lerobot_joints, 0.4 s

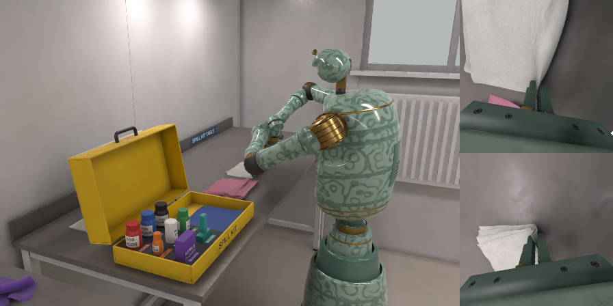R joints 112 44 -126 117 -123 69 -33, 458 -211 20, 15 1 -99, -99 0 -15, 7. L joints 67 1 -72 88 94 -127 32, 459 -52 16, 14 0 -99, -99 0 -14, 5. Torso joints 289. Base. Camera -200 1583 667, 42 -86 -30, -90 -43 -1
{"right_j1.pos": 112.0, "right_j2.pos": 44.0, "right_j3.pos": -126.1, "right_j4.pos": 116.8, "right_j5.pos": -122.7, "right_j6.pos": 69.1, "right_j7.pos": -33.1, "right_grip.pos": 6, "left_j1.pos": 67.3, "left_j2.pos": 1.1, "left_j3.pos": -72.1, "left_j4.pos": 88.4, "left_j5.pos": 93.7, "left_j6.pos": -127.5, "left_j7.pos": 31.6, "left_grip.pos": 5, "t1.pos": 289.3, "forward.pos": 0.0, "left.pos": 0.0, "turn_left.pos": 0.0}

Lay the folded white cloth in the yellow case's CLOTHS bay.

{"right_j1.pos": 113.7, "right_j2.pos": 44.6, "right_j3.pos": -125.5, "right_j4.pos": 116.8, "right_j5.pos": -120.7, "right_j6.pos": 70.5, "right_j7.pos": -34.7, "right_grip.pos": 5, "left_j1.pos": 70.0, "left_j2.pos": 1.2, "left_j3.pos": -72.0, "left_j4.pos": 88.9, "left_j5.pos": 97.6, "left_j6.pos": -129.5, "left_j7.pos": 33.6, "left_grip.pos": 4, "t1.pos": 289.3, "forward.pos": 0.0, "left.pos": -0.2, "turn_left.pos": 0.0}
